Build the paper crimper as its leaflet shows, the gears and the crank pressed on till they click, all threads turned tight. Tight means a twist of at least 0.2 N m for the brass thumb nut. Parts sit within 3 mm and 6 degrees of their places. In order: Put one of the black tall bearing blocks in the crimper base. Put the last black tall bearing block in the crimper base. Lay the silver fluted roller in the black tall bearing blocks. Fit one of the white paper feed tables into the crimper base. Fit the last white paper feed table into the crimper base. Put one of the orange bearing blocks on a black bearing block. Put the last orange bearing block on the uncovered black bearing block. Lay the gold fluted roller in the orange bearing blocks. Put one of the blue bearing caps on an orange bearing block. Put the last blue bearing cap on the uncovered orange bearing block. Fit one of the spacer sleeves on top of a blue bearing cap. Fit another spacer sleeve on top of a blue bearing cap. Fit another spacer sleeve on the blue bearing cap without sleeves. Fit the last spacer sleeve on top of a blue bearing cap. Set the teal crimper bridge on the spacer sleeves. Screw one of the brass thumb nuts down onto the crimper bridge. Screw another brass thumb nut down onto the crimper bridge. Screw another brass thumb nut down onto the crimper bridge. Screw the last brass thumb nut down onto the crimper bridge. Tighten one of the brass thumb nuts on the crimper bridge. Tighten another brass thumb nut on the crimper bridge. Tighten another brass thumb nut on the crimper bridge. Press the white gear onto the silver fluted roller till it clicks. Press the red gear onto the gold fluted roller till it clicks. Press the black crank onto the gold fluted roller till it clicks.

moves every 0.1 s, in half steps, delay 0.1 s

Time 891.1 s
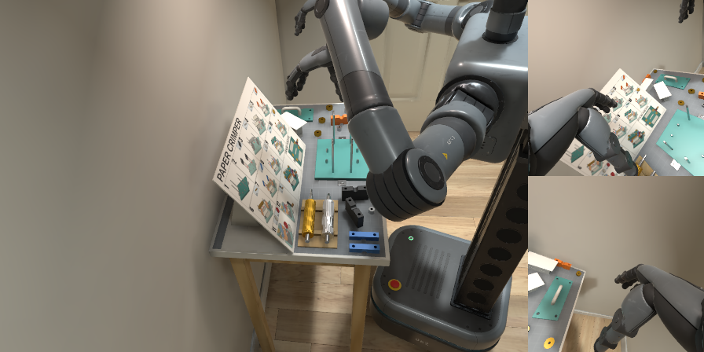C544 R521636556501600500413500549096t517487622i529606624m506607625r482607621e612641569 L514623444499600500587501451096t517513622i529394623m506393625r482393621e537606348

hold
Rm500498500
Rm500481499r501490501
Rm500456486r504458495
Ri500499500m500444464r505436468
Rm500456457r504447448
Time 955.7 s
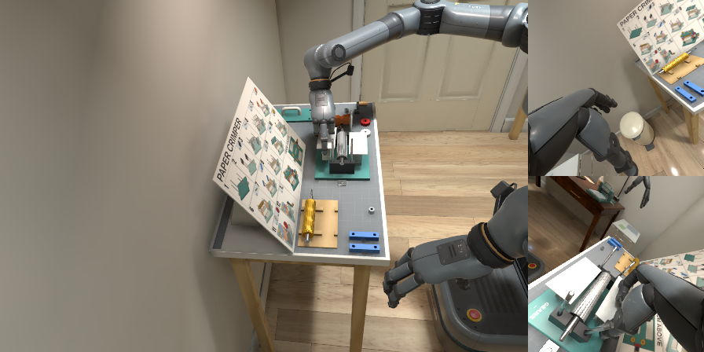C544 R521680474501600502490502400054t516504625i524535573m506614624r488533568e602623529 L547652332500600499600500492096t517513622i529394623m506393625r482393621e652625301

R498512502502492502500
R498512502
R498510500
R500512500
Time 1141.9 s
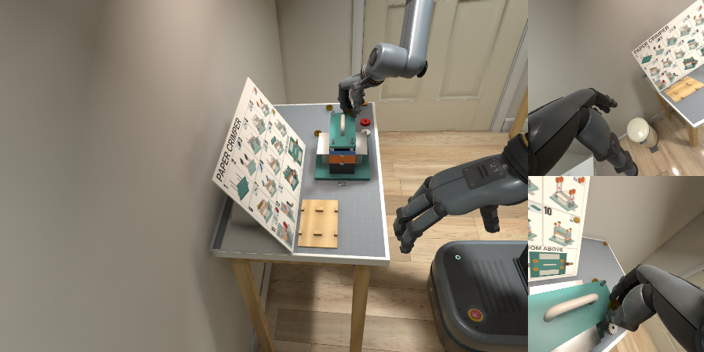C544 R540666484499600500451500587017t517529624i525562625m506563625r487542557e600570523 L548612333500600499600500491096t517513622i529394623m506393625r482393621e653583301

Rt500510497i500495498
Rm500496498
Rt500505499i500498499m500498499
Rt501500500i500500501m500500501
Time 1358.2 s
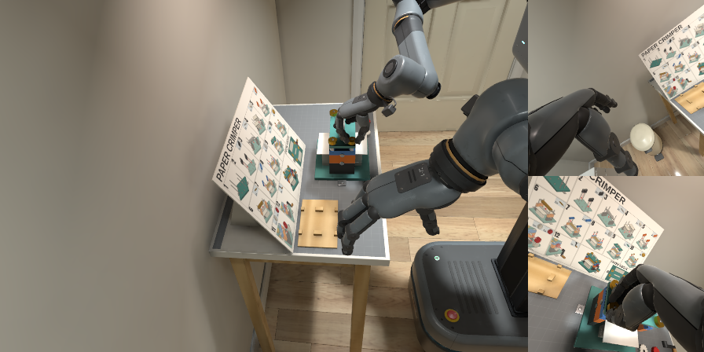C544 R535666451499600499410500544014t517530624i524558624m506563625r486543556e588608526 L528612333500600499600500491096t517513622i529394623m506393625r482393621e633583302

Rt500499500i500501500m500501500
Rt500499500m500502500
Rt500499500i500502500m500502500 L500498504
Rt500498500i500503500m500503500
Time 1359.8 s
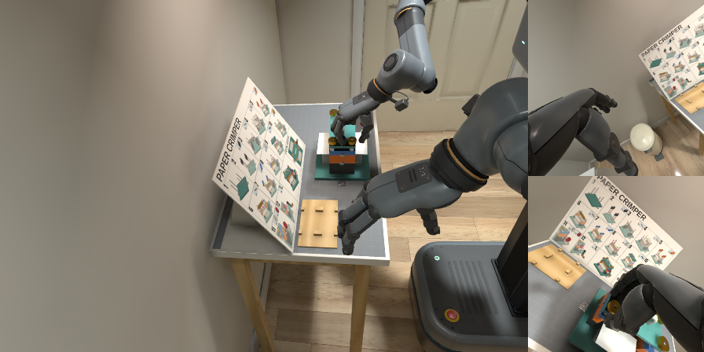C544 R535666451499600500400499505033t517522624i526572625m506572625r487540567e592602534 L528612333500600499600500491096t517513622i529394623m506393625r482393621e633583302

R502500502500414500500e526448537
R502500500498414500500
R500502502498422500500
R498500502498450500500
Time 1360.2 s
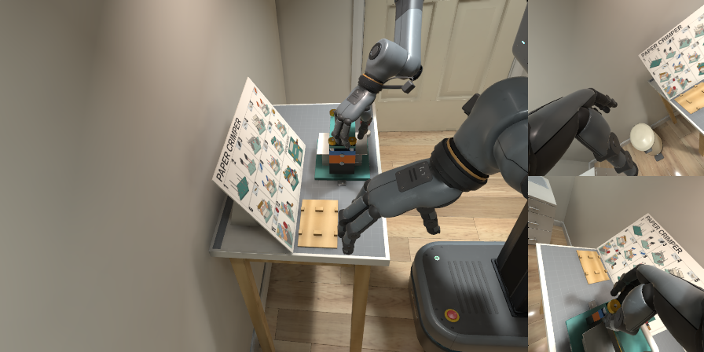C544 R536666451499600500416499446033t517522624i526572625m506572625r487540567e597591542 L528612333500600499600500491096t517513622i529394623m506393625r482393621e633583302

hold
R500500500
hold
Rt500503500i500497500m500497500
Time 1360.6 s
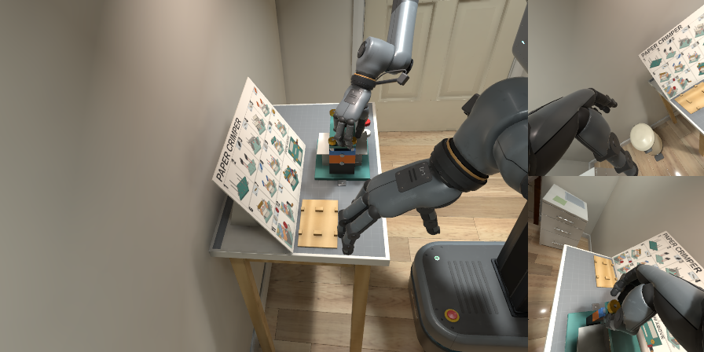C544 R535667452499600499430498429033t517522624i526572625m506572625r487540567e596586542 L528612333500600499600500491096t517513622i529394623m506393625r482393621e633583302

Rt500505500i500495500m500494500
R502500500
Rt500504500i500495500m500494500
Rt500504500i500495500m500494500
R500498500t500504500i500495500m500494500
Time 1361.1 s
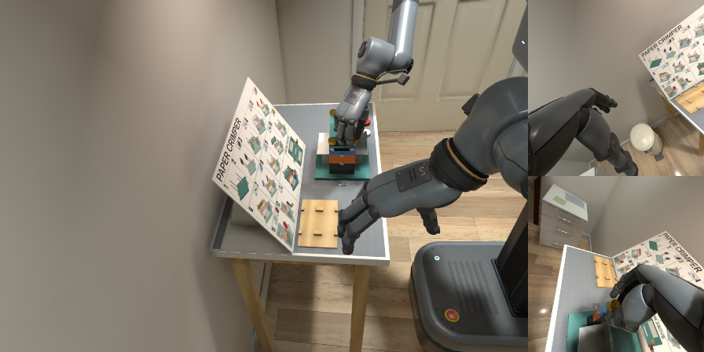C544 R536667452499600499430498429023t517527624i525567625m506566625r487540567e596586542 L528612333500600499600500491096t517513622i529394623m506393625r482393621e633583302

R500498500500502500500t500499500i500495500m500499499
R500500500500510500500i500495500m500500499
R500500502500520500500t500502500i500499500m500497499e502512500
R500500502500524500500t501516496i500494498m500490497r500500499
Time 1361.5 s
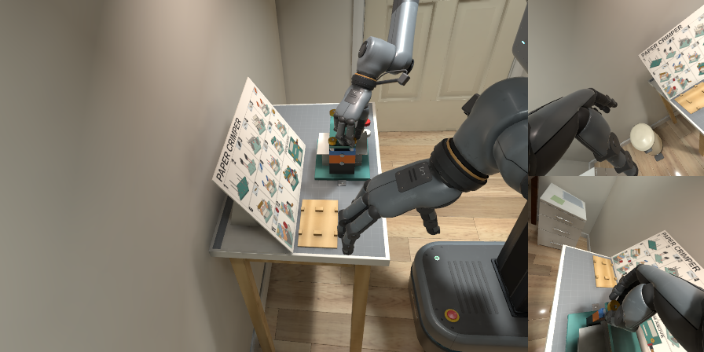C544 R535666451499600499428498431020t517526624i525561625m506564625r487540567e596587542 L528612333500600499600500491096t517513622i529394623m506393625r482393621e633583302

R498500502500526500500t502525492i499490496m500486495r500500497
R498500504500526500500t503526490i499488495m500485493
R498500504500526500500t503527490i499488495m500484493r500500497
R496500504502526500500t504529488i499486494m500482491r500500497
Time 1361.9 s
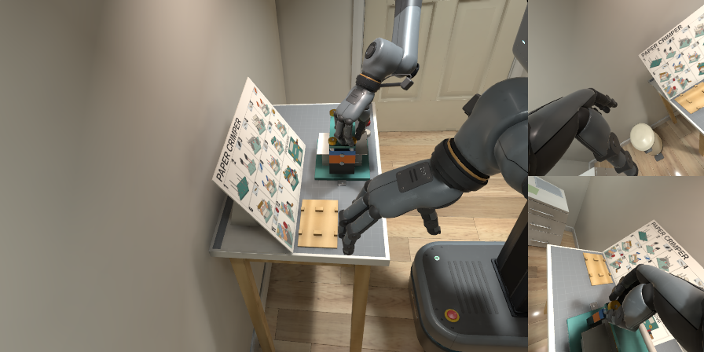C544 R536667451499600499415498447015t516530623i525560624m506563625r487540564e597592542 L528612333500600499600500491096t517513622i529394623m506393625r482393621e633583302

R497500506502526500500t506533486i499485494m500480490r500500497
R497500506500526502500t507536483i499484493m500478489r500500497
R497500508500528502500r500500497 L498500504
R497500510500528500500t509536483i499485494
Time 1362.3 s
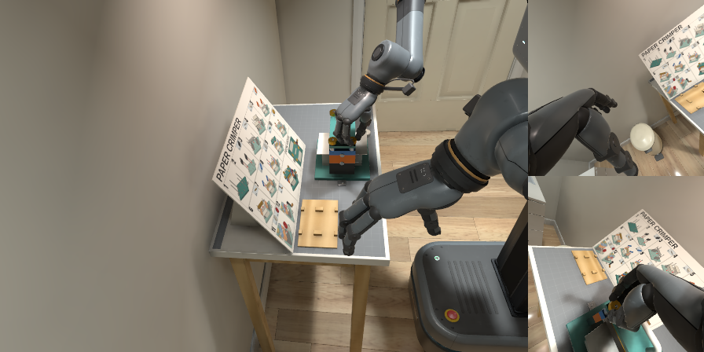C544 R536667451498600499407498464014t513530623i525559624m506564625r487540560e596596540 L528612333500600500600500491096t517513622i529394623m506393625r482393621e633583302

R495500511502528500500r500501498
R495500513502528500500e491506491
R497500512502528500500
R497500512502528500500t511536483r500501499
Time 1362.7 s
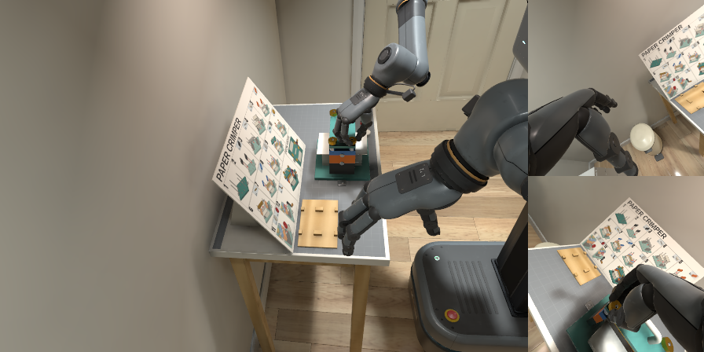C544 R536667451498600499402498482014t513531623i525559624m506564625r487541558e595599538 L528612333500600500600500491096t517513622i529394623m506393625r482393621e633583302

R497500512500528500500
R497500512500528500500
R499500512502528500500t512536484i499483493r500501499
R499500512502528500500
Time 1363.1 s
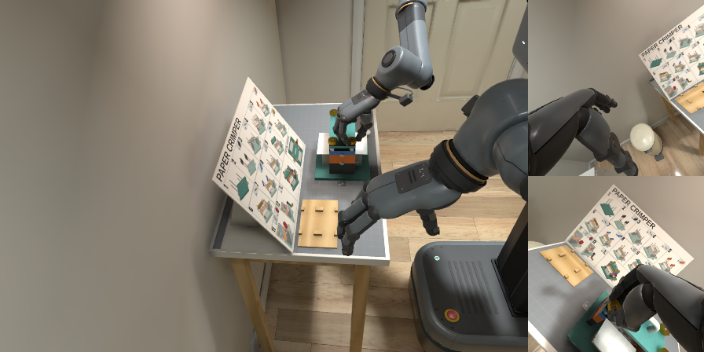C544 R535667451498600499400498499014t513531623i525560624m506563625r487542557e594601536 L528612333500600500600500491096t517513622i529394623m506393625r482393621e633583302

R499500512502528500500
R501500512502528500500
R501500510502526500500e486506481 L502496504
R501500510502518500500
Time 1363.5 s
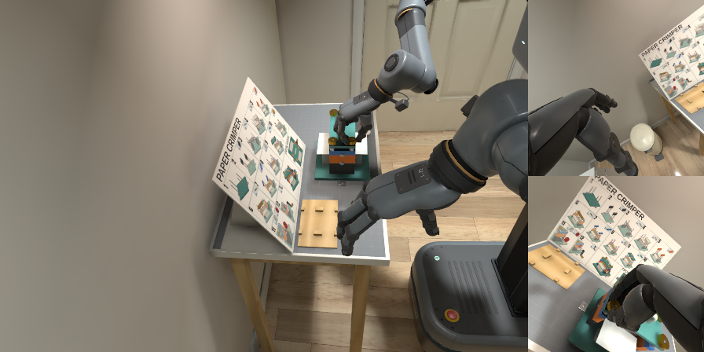C544 R535666451498600500402498517015t514530623i525561624m506563625r486543557e592605533 L528612333500600500600500491096t517513622i529394623m506393625r482393621e633583302

L502498502
Rt512536483
L502498504
Rt510528489i499486495m500484492
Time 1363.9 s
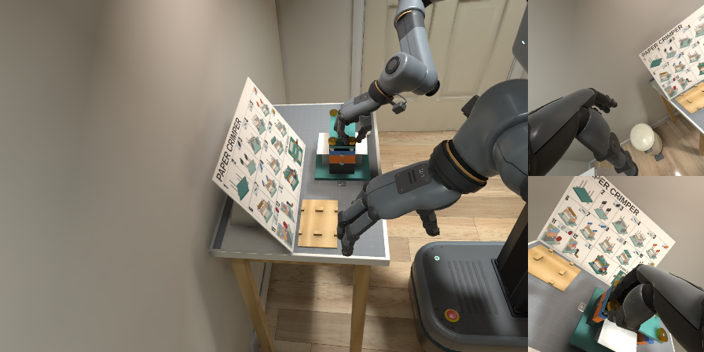C544 R535666451497600500403497524015t514530623i525561624m506563625r486543557e590605531 L528612333500600500600500491096t517513622i529394623m506393625r482393621e633583302

Rt503510498i500495499m500494498
Rt500499500i500501500m500501500
Rt500499500i500501500
R503502508500502498500t500499500i500501500m500502500
Rt500499499i500501499m500503500
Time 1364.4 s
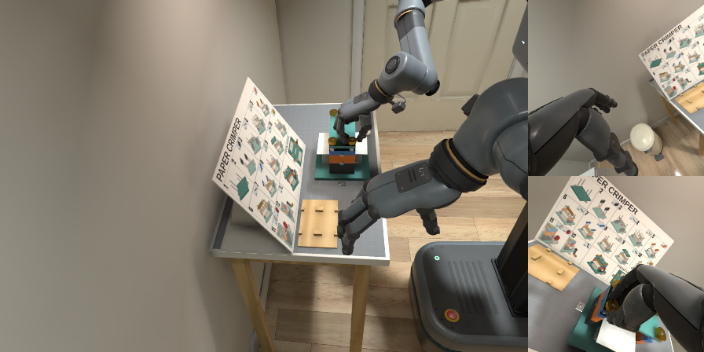C544 R535666453498600500403498525020t514528624i525565625m506564625r486543557e591605532 L528612334500600499600500491096t517513622i529394623m506393625r482393621e633583302

Rt500495500i500504499m500506500r500499502
R500500500t502493500i501508499m500508500r500499505
Rt502495500i501508499m500506499r500499505
R500498498i500504500r500499505
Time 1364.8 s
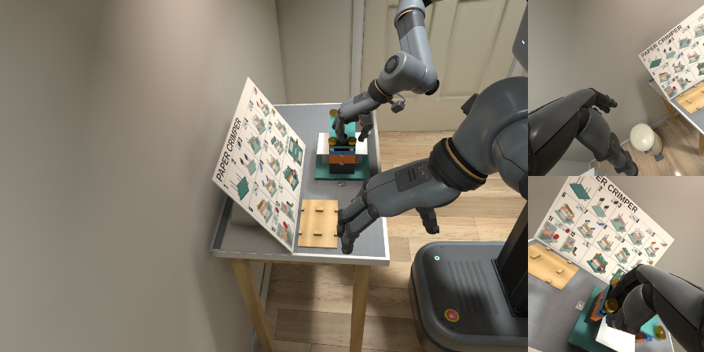C544 R535667453498600500403498525032t515522623i526571624m506571625r487542561e591605532 L528612334500600499600500491096t517513622i529394623m506393625r482393621e633583302

Rt501500500r500499505
R500500500i500499501r500499505
hold
hold
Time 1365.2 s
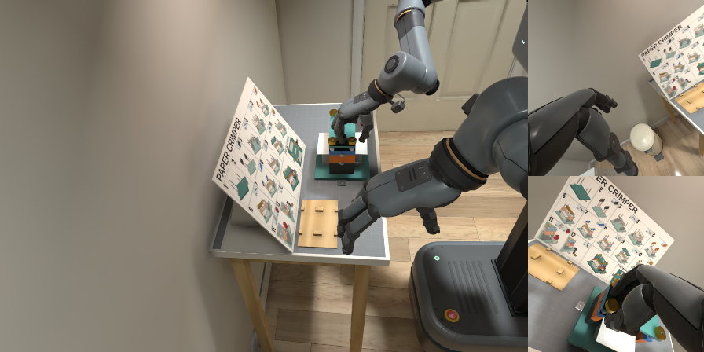C544 R535667453498600500403498525033t516522623i526572625m506572624r487540566e590605532 L528612333500600499600500491096t517513622i529394623m506393625r482393621e633583302

R500498498500462500500
R499496494500422500500
R502496496500406500500e532446549
R502498500500406500500
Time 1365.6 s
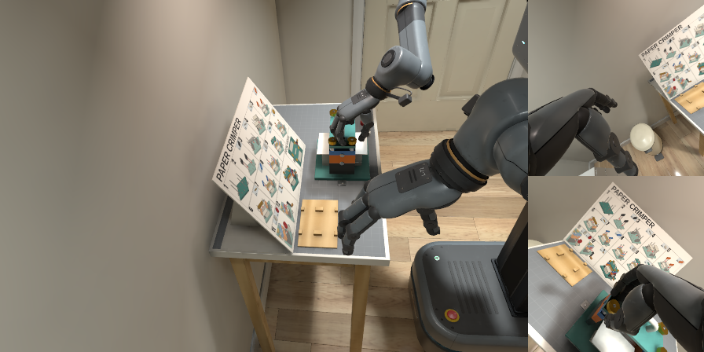C544 R535666452499600500402499480033t516522623i526572625m506572624r487540567e595598539 L528612333500600499600500491096t517513622i529394623m506393625r482393621e633583302

R502500502500406500500
R502502500498412500500e499434510
R498500500498444500500
hold
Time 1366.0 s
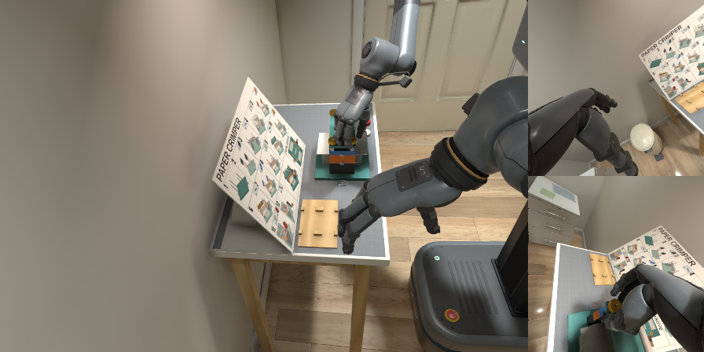C544 R536667452498600500427499431033t516522623i526572625m506572624r487540567e596588542 L528612334500600499600500491096t517513622i529394623m506393625r482393621e633583302

hold
hold
Rt501502500i500497500m500498500
R500498498t501504500i499494500m500492500
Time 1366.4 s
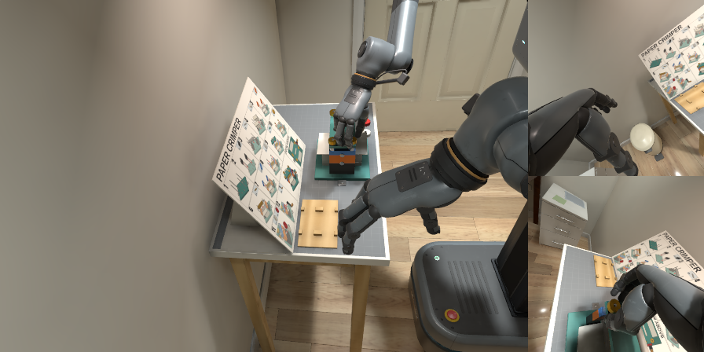C544 R535667452499600499430499429033t516522623i526572625m506572624r487540567e596586542 L528612333500600499600500491096t517513622i529394623m506393625r482393621e633583302

Rt500504500m500491500
Rt500504500i499494500m500496500
Rt500503500i500495500m500497500
R500500502500502500500t500503500m500498500
